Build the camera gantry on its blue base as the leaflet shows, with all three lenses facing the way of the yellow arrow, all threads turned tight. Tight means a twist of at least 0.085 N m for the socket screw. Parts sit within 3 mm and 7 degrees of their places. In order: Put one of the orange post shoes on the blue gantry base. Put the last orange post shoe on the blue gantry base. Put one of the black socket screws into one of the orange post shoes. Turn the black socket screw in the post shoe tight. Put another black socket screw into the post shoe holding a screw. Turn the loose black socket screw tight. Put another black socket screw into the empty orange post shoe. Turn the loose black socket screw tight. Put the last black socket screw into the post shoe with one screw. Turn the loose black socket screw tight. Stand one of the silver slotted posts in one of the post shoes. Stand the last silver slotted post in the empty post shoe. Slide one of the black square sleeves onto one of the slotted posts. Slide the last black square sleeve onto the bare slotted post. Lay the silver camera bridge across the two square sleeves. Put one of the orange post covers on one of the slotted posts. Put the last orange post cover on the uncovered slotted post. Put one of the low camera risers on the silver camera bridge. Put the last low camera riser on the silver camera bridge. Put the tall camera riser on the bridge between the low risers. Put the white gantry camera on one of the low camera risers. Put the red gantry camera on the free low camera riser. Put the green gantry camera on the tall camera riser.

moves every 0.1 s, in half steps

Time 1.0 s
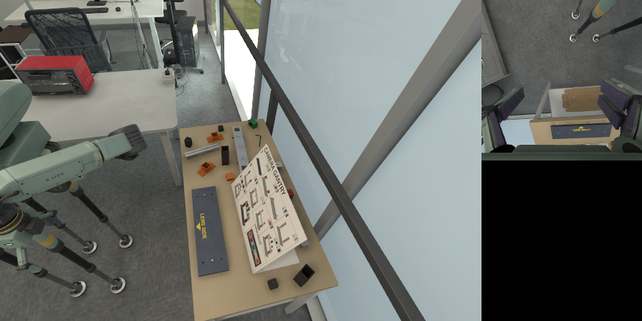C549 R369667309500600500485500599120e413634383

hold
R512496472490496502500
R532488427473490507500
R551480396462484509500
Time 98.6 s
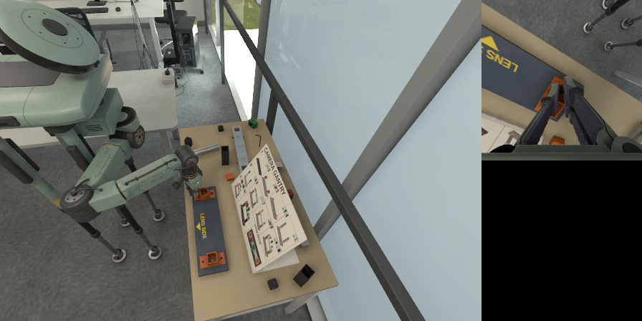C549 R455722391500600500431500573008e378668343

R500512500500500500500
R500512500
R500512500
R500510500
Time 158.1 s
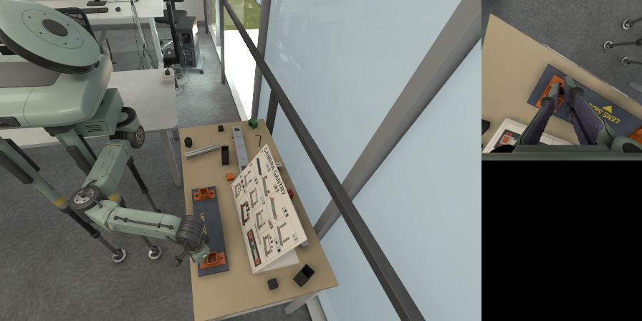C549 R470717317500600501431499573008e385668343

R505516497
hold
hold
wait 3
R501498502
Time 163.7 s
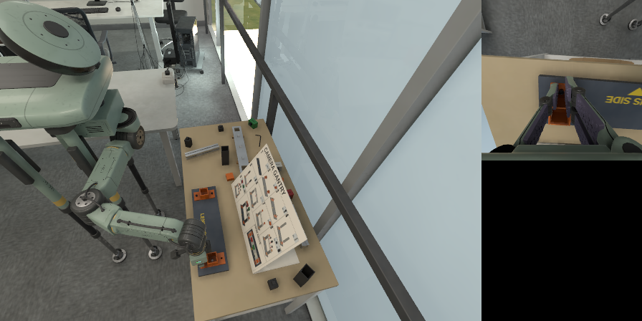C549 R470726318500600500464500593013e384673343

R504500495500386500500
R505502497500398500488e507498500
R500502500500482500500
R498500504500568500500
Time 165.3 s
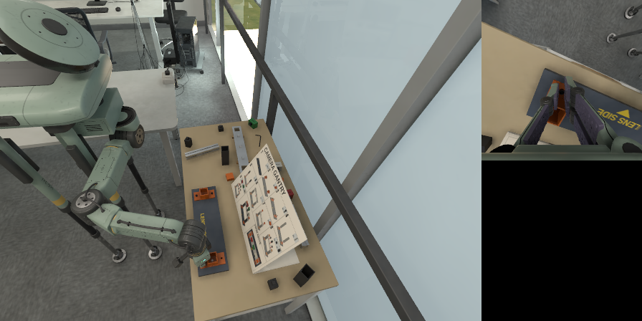C549 R470726317501600500450501586009e384673343

R499500506501568502500
R500498503503518500510
R500498500500458500503
R502498496500408500500e504502499
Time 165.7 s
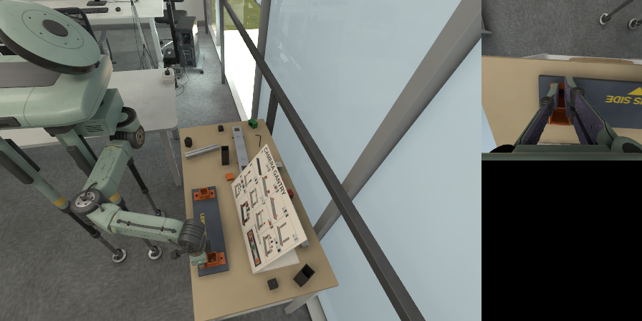C549 R470726318500600500465501594011e384673343

R504500495500384500500
R504500495500396500488e507498500
R500502500500482500500
R495498503500568500500
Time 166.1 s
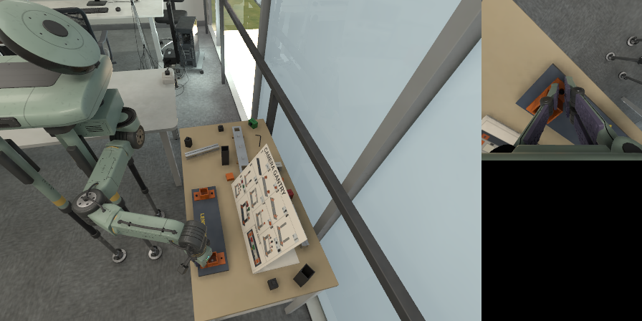C549 R471726317500600500420500560009e384673343

R495498506500608500500e494498499
R497498507500608500500e496492501
R498498504500568500500
R498498501503518500510
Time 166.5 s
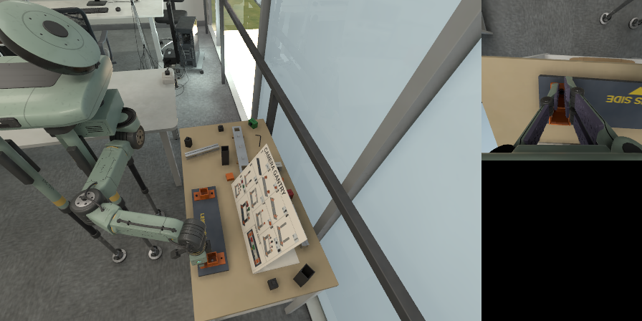C549 R470726318500600499476501597009e384672343

R499498498501458502504
R500498497500408500500e506500498
R502498496500386500500
R504500495500398500494e504498499
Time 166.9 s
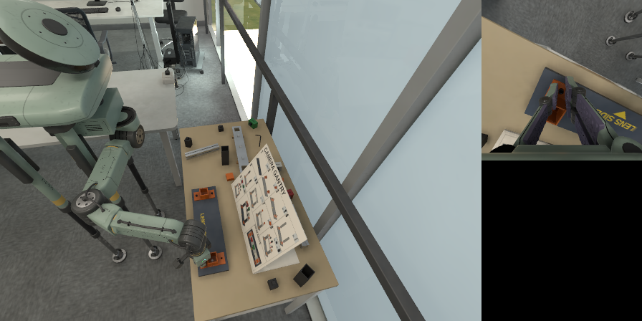C549 R471725317500600500429500570013e384673343

R502502499500482500487
R498500504500568500500
R495500506500606500500e493498500
R497500507500608500500e494494499
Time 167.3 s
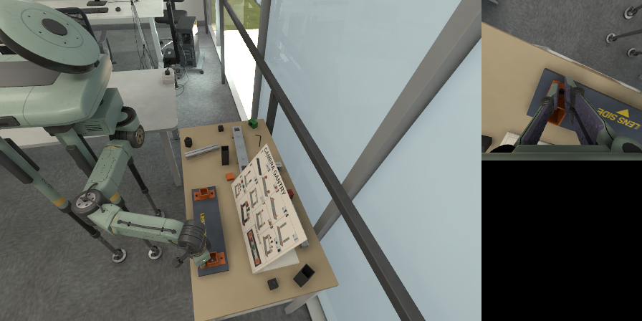C549 R470726317500600500450500586009e384673343

R498500504500568500500
R500500503500520500510
R500500500500458500504
R502500496500408500500e504500499
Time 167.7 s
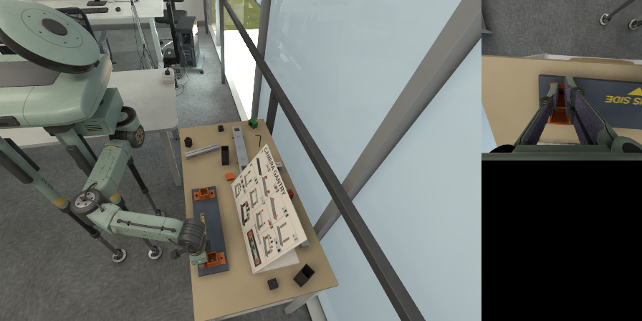C549 R470726318500600499472501596010e384673343

R504500495500386500500
R504500495500400500487e507496500
R502500499500482500500
R497500502500568500500
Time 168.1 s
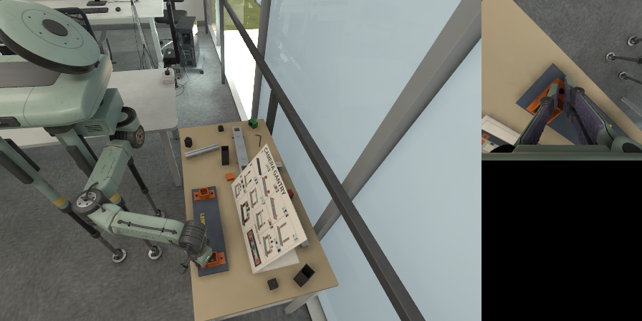C549 R471726317500600500420500560009e385673343

R495500506500608500500e494500499
R495500506501608502500e496494501
R496500505501566502500
R497500502501520502510
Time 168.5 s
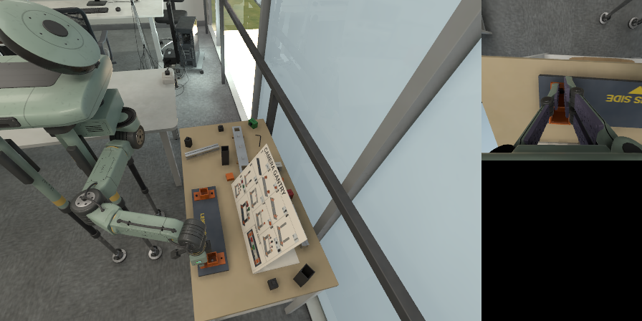C549 R470726318501600500476500597008e384672343

R499500498501458502504
R499500496500408500500e502502499
R504502495500386500500
R505500497500390500500e507498500
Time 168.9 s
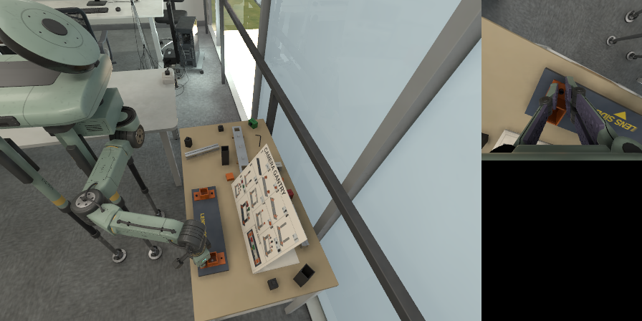C549 R471726317500600500429500570012e384673343

R503500498500432500500
hold
R500500500500496500500
hold
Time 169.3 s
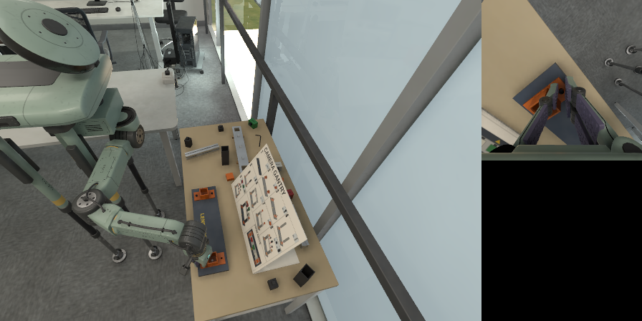C549 R471726317500600500411500545012e385673343

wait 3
R499502498
hold
hold
R500502500
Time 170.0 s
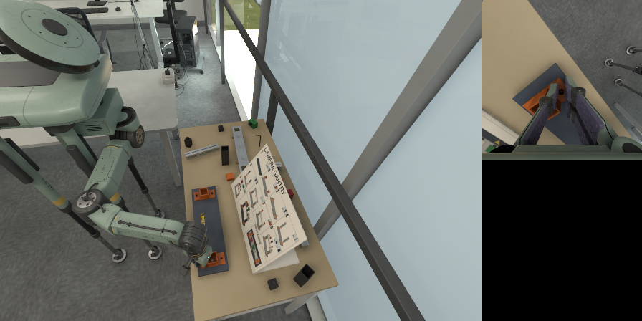C549 R471726317500600500411500545012e385673343

hold
hold
R497500502500550500488
R496500505500600500500e494498499
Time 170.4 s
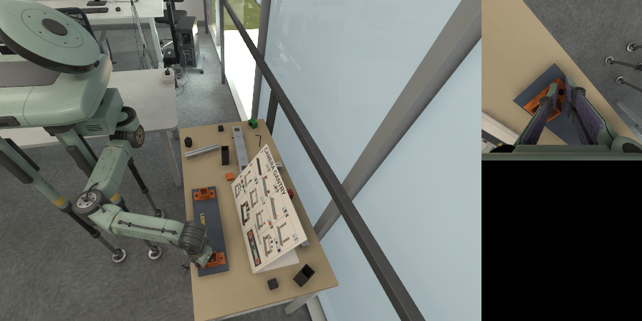C549 R471726317500600500418500557012e384673343

R496500505500616500500
R495500506500606500500e493496500
R496500505501568502500
R498500501501520502503
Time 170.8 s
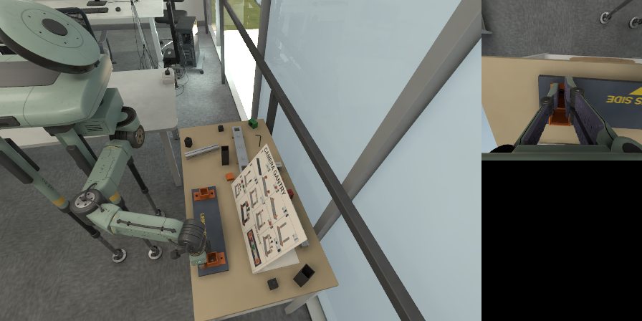C549 R470726318501600500476501597009e383673343

R499500498501458502500
R502500496500406500500e504500499
R504500495500386500500
R504500495498398501488
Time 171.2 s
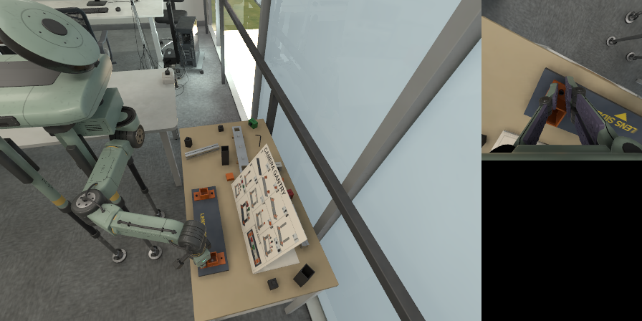C549 R470726317500600500428500569012e384673343

R502500499500482500500e502496499
R498498504500570500500
R495498506500608500500e493496500
R497498507500608500500e494498499
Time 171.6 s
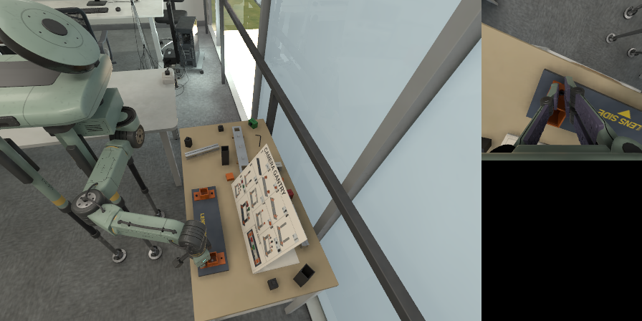C549 R470726317500600500450500587009e384673343

R498498504500566500500
R500498503500520500510
R500498500500458500503
R502498496500408500500e503496500
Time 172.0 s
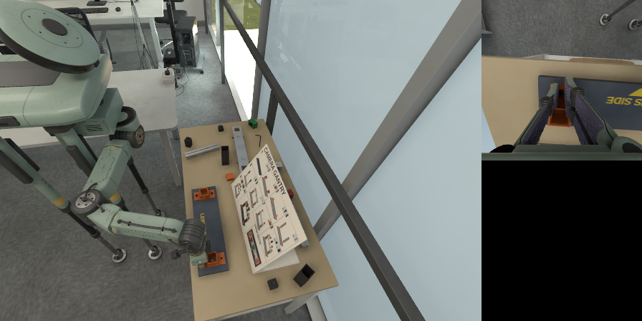C549 R470726318500600499464501593012e384673343

R504500495500386500500
R504500495500396500488
R502500499500480500500e502498499
R495500503500568500500
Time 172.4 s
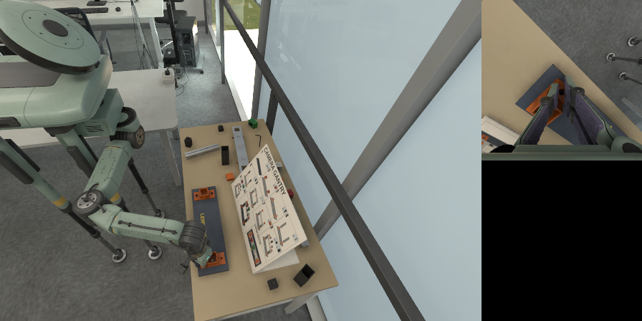C549 R471726317500600500420500560009e385673343

R495500506500608500500e494496499
R496500505503608500500e496496501
R498500504503568500500
R500500503500520500510
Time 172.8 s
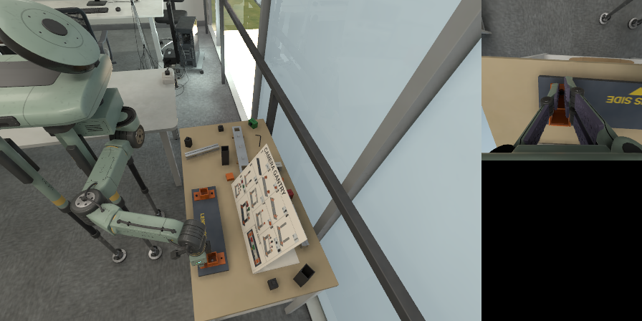C549 R470726318500600500476500597008e384673343

R500500500500458500504
R502500496501408502500e504500499
R504500492500388500500
R504500495500398500487
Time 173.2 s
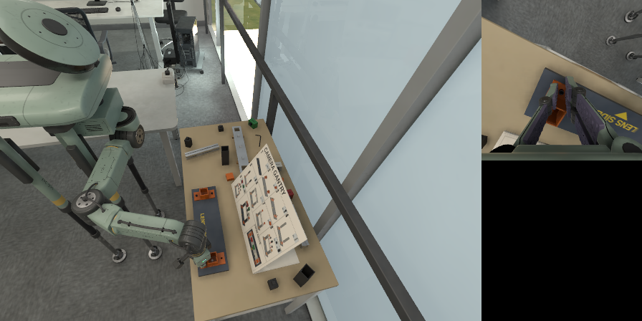C549 R471726317500600500429500570013e384673343

R500500500500480500500e500498500
R498498504500570500500
R495498506500606500500e494496499
R497498507500606500500e496494501
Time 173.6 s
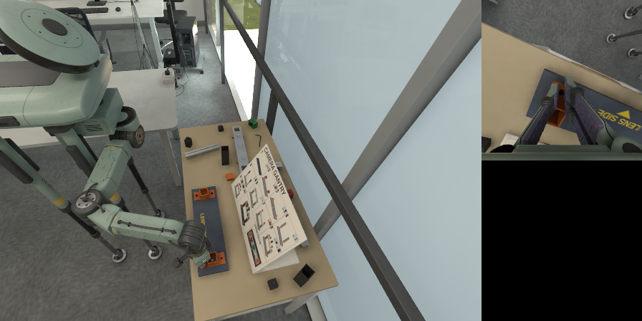C549 R470726317500600500449500586009e384673343

R499498506500570500500
R500498503500520500510
R502498499500456500504
R502500496500406500500e504500499
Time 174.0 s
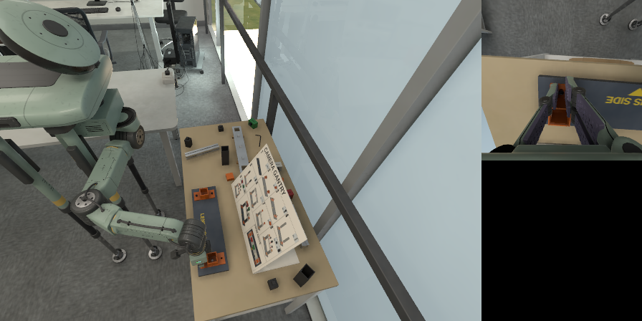C549 R470726318500600500464500593013e384673343

R503502493500388500500
R504500495500402500487
R502500499500482500500e503496500
R498500504500568500500
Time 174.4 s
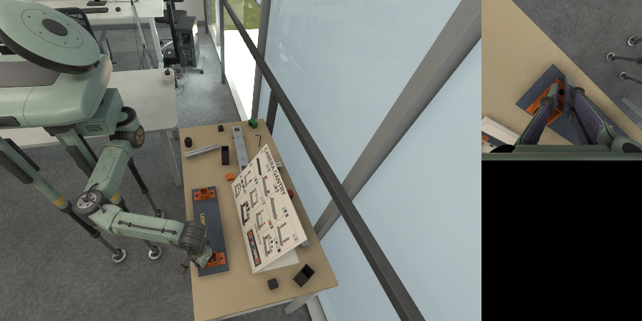C549 R471726317500600500420500560010e385673343

R495500506500606500500
R496500505500606500500e494498499
R498500504500568500500
R498500501500520500510
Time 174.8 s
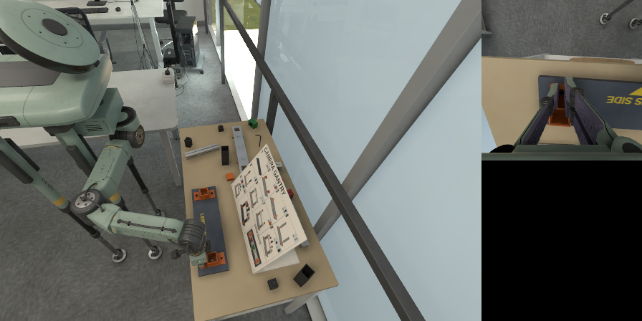C549 R470726318500600499476501597009e383673343

R499500498501458502503
R502498496501406502500e504498499
R505498494500386500500
R505500497500400500488e504498499
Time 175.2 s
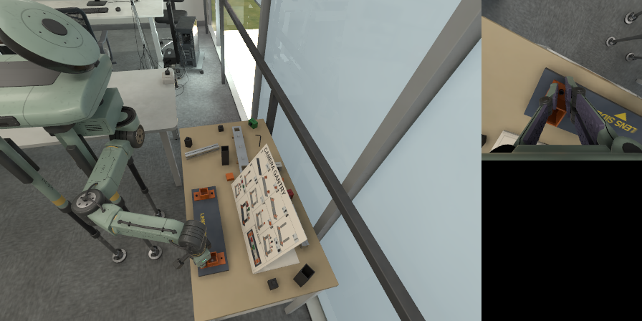C549 R471726317500600500428500570012e385673343

R500502500500482500500
R495500503500570500500
R495500506500608500500e493498500
R497500507500608500500e493494500
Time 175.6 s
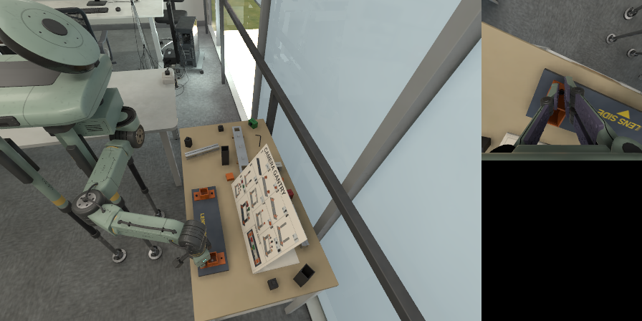C549 R470726317500600500449500586009e384673343

R498500504500570500500
R498500501500518500510
R499500498500458500504
R502500496500408500500e503502500
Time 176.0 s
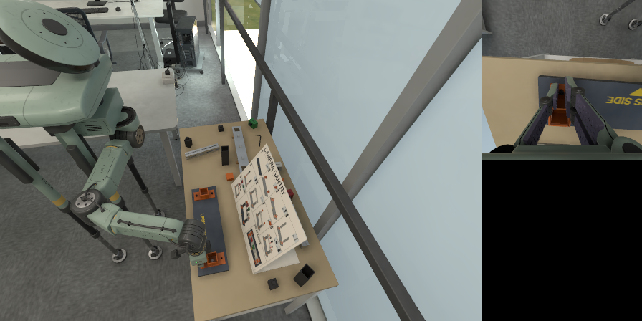C549 R470726318500600499465501594013e384673343

R505500494500384500500
R505500497500398500487e509498499
R500498500500482500500
R495500503500570500500e497494500
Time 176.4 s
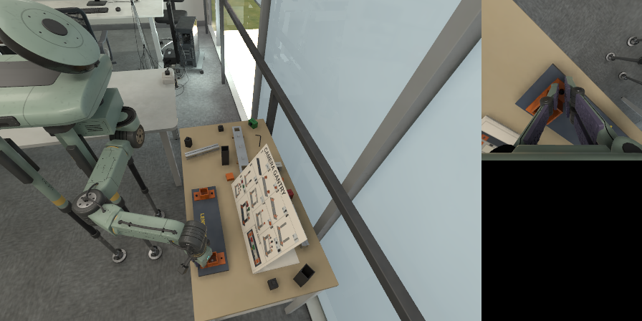C549 R471726317500600500420500560010e384673343

R495500506500608500500
R495500506500608500500
R498500504501568502500e497498500
R498500501501522502510
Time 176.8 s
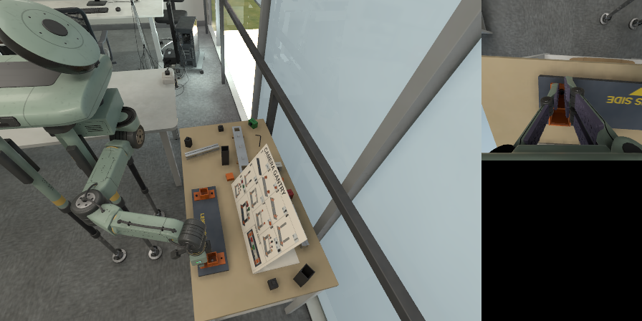C549 R470726318500600499476501597009e384673343

R499500498500458500504
R499500496500408500500e500500500
R504498495501386502500
R507498495501400502487
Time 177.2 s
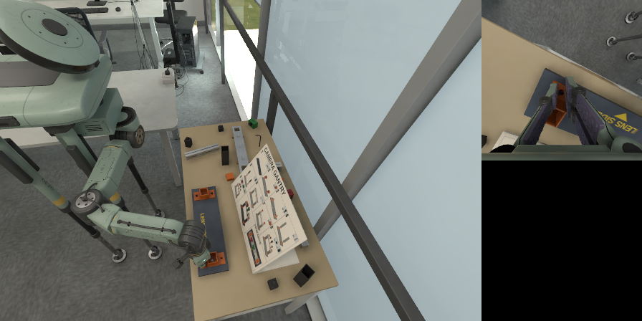C549 R470726317500600500428500570013e384673343

R502500499500482500500e500498500
R495500503499568498500
R495500506500608500500e493496500
R496500505500606500500e497496500
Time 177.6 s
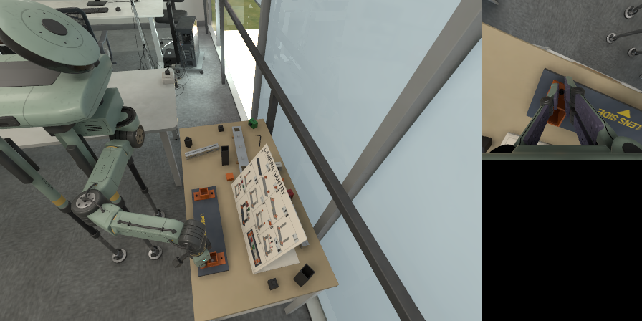C549 R470726317500600500450500587009e384673343

R498500504500568500500
R498500501500520500510
R499500498501456502503
R502500496501406502500e504498499
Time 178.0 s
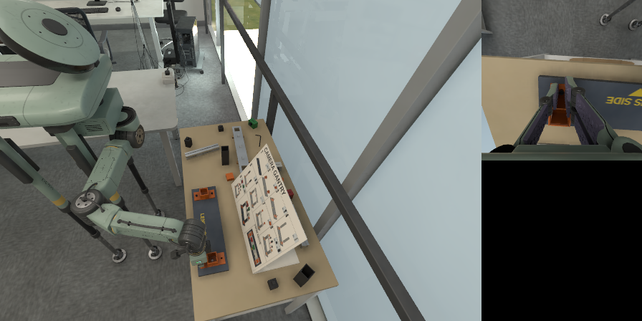C549 R470726318500600500464500593014e384673343

R504500495500386500500
R504500495500392500500e504498499
R503500498500432500500
R502500499500476500500
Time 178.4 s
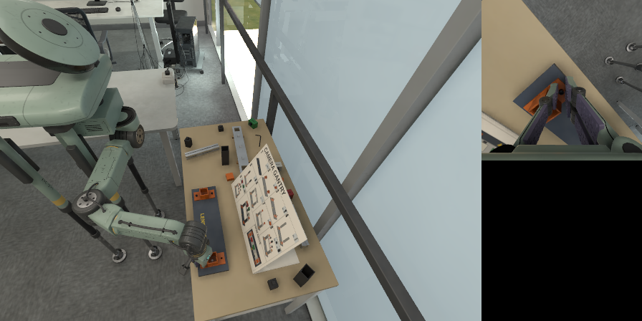C549 R471726317500600500411500547012e385673343

R500500500
hold
R500500500500508500488
R498500501500550500500
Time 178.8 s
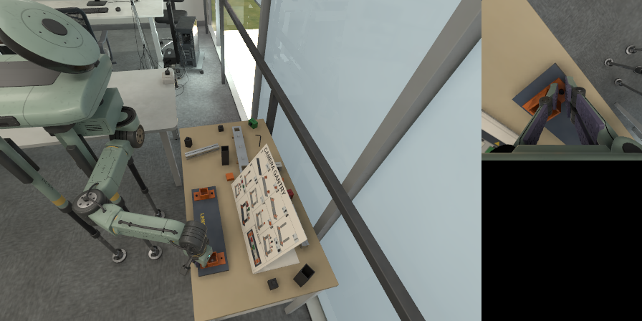C549 R471726317500600500412500547012e385673343

R497500502500594500500e493500500
R496500505500612500500
R496500505500604500500e493498500
R498500504500568500500
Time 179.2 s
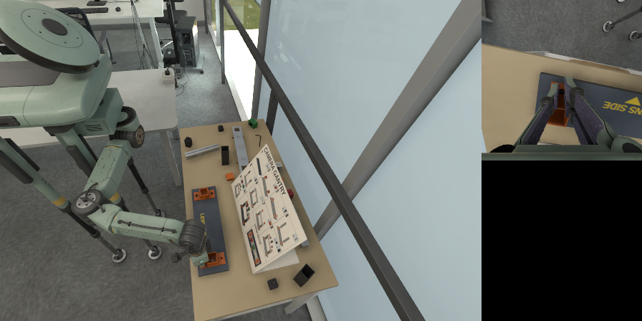C549 R470726318500600500468500595009e384673343

R498500501500518500510
R500500497500456500504
R502500496500408500500e503496500
R504500495500384500500
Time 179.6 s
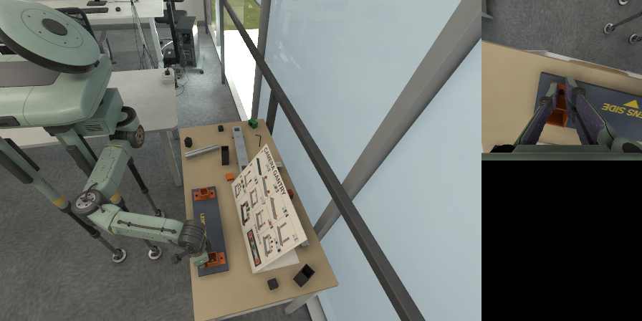C549 R470726317500600500447500585013e384673343

R504500495500396500487
R502500499500482500500e502498499
R498500504500570500500
R496500505500608500500e493498500
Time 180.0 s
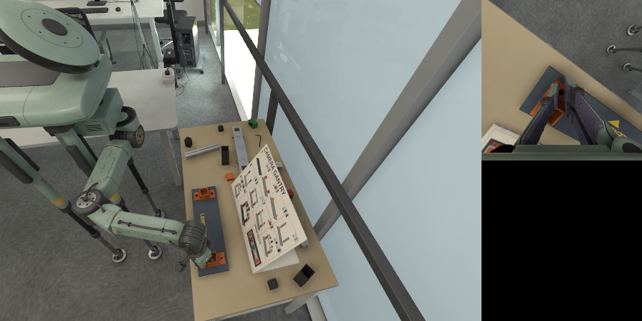C549 R471726317500600500433500574009e384673343

R497500507500606500500
R499500506500566500500
R500500503500520500510
R502500499500458500503e503494500
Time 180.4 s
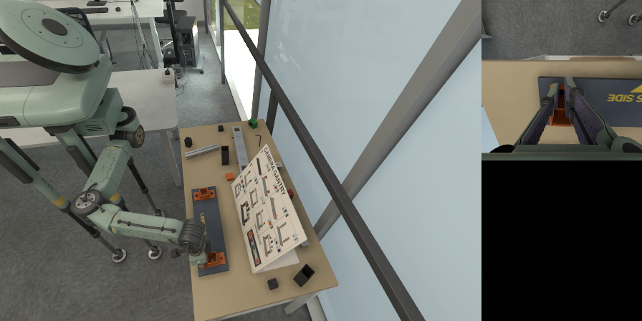C549 R470726318500600499477501597009e384674343

R502500496500406500500
R503498493500386500500e506500498
R504498495500400500488
R502502499500480500500
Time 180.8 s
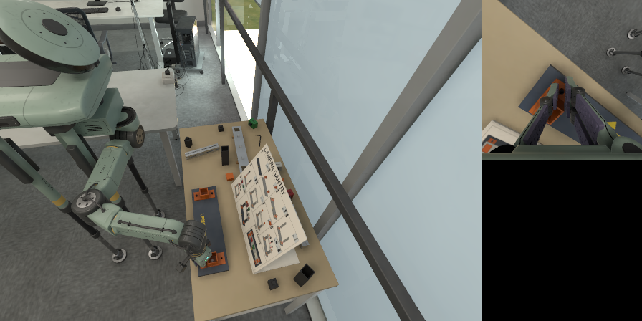C549 R471726317501600500417501556010e384673343

R497504502500570500500e497500500
R496504505500608500500
R496504505500608500500e497498500
R498504504500568500500
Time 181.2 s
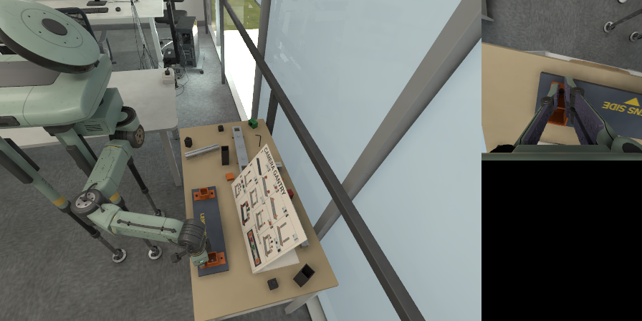C549 R470726318500600499467501594009e384673343

R498504501500520500510
R500504497501460502504
R502504496501410502500e504500499
R504500495500388500500
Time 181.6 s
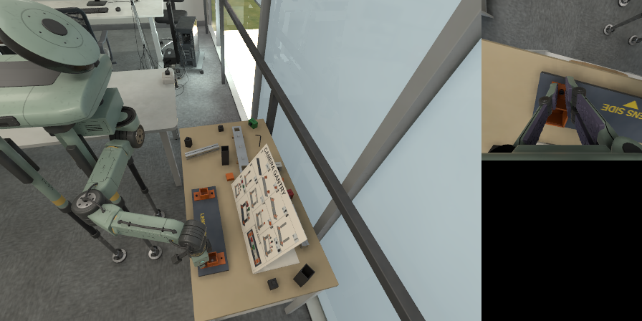C549 R470726317500600500445500584013e384673343

R504498495500400500487
R502500499500480500500e500498500
R498500504500570500500
R496500505500608500500e493496500
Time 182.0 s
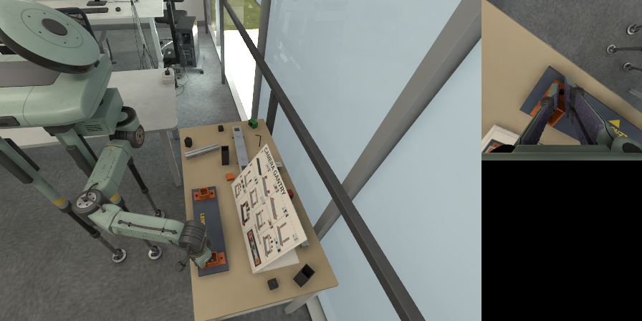C549 R471726317500600500434500575009e384673343

R497500507500604500500
R498500504500566500500
R500500503502516499510
R502500499500458500504e500498500
